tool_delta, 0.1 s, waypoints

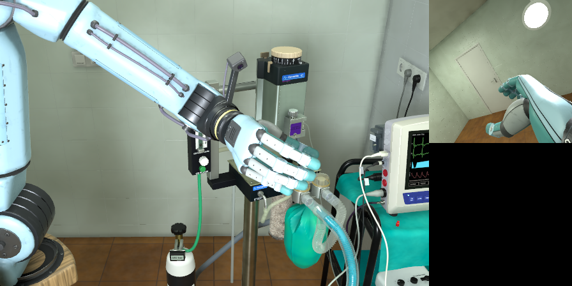R 138 287 535, 90 29 -32, -25 -26 -93, 70, tips 15 6 125, 21 91 126, 4 90 125, -12 90 122, -28 91 108. Camera 1767, 0 44 90, 100 0 0

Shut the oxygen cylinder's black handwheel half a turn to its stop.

R445434511541488480499t500499500i500499500m500499500r500500500l500501500
